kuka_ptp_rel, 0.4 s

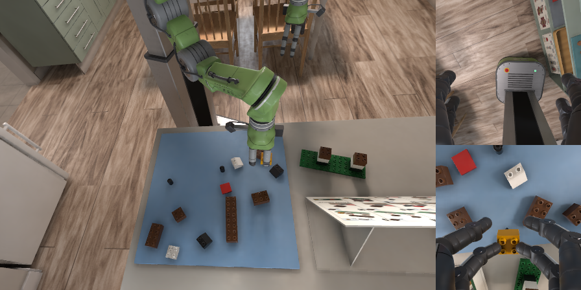R joints 31 -12 50 75 117 150 -19, 418 -400 964, -1 -1 -100, -27 96 -1, 39, tips 18 -28 146, 18 28 147, -18 17 145, -18 -18 145. L joints -15 -48 82 76 125 142 -130, 370 118 987, 0 0 -100, 0 -100 0, 126, tips 18 74 147, 18 -74 147, -18 -74 147, -18 74 147. Torso joints 816. Base. Camera 526 -744 1565, -33 46 -83, 90 42 -13

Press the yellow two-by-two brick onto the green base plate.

R: PTP_REL {A1 -11.67, A2 11.78, A3 -11.12, A4 -2.48, A5 3.07, A6 -4.27, A7 20.38}
R: GRIP(39.0)
L: PTP_REL {A1 -0.03, A2 -0.13, A3 0.01, A4 0.14, A5 -0.01, A6 0.00, A7 0.03}
